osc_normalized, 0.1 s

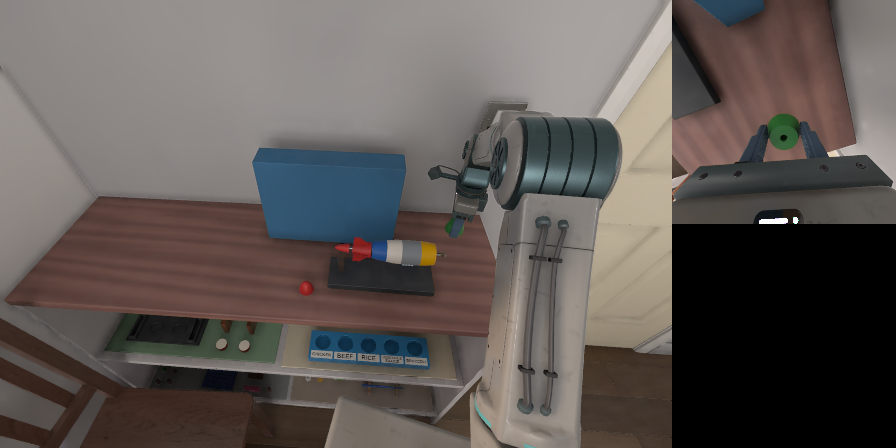R 633 42 904, 0 0 -100, 100 -6 0, 45. Base. Head 17 46. Camera 1 174 1493, 67 21 -72, 30 -96 0

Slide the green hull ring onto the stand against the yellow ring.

[-0.020, -0.002, 0.013, 0.053, 0.016, -0.014, 0.20, 0.000, 0.000, 0.000, 0.000, 0.000]
